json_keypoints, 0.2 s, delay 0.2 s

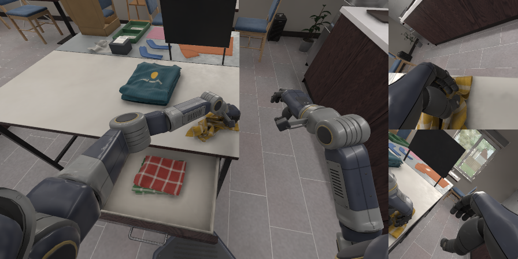R 539 -247 1022, 47 7 -88, 87 12 47, 52, tips 15 13 125, 21 81 125, 4 80 125, -13 81 122, -28 83 109. L 630 -121 820, 9 -1 -100, -57 82 -6, 8, tips 16 -41 120, 21 -62 124, 4 -66 124, -12 -66 121, -28 -68 109. Base. Head 5 52. Camera 109 5 1430, 61 5 -79, 9 -100 0
{"right": {"points": [483.5, -255.2, 1127.5, 507.8, -251.7, 1004.6, 570.9, -243.0, 1038.5], "thumb": [15.1, 13.2, 124.7], "index": [20.9, 80.7, 125.2], "middle": [4.0, 80.0, 125.0], "ring": [-12.8, 81.4, 122.0], "little": [-27.6, 82.7, 109.4]}, "left": {"points": [619.8, -119.9, 939.2, 622.2, -109.9, 818.8, 638.3, -133.1, 820.5], "thumb": [16.3, -40.8, 120.4], "index": [21.0, -62.5, 123.7], "middle": [3.9, -65.6, 124.0], "ring": [-12.5, -66.0, 121.4], "little": [-27.9, -68.1, 109.4]}, "base": [0.0, 0.0, 0.000], "head": [0.087, 0.907]}

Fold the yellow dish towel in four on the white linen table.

{"right": {"points": [483.6, -255.1, 1127.5, 507.8, -251.8, 1004.6, 571.0, -243.0, 1038.5], "thumb": [15.3, 13.3, 124.8], "index": [20.9, 80.5, 125.3], "middle": [4.0, 80.0, 124.9], "ring": [-12.8, 81.7, 121.9], "little": [-27.4, 83.2, 109.2]}, "left": {"points": [618.5, -116.6, 939.1, 619.3, -105.0, 818.5, 638.4, -132.5, 820.7], "thumb": [15.5, -38.6, 121.4], "index": [20.9, -62.0, 124.1], "middle": [3.9, -65.0, 123.9], "ring": [-12.5, -62.0, 121.4], "little": [-27.9, -64.1, 109.4]}}
